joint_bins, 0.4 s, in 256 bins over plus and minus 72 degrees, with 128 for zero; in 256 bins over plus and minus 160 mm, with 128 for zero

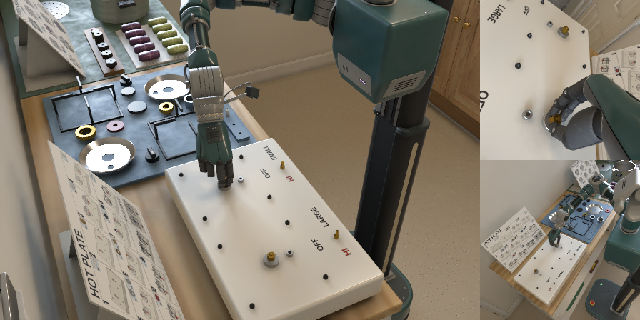R joints 97 34 -109 109 92 -37 0, 474 53 960, -1 0 -100, 28 96 0, 7, tips 15 36 124, 24 58 126, 6 57 125, -10 41 57, -22 41 52. Torso joints 714. Base. Camera 813 875 1767, -32 -69 -65, -90 43 -2

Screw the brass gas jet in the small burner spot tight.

114 127 144 143 70 94 216 0 128 128 128 128 128 128 128 128 128 128 129 127 128 128 128 127 128 128 128
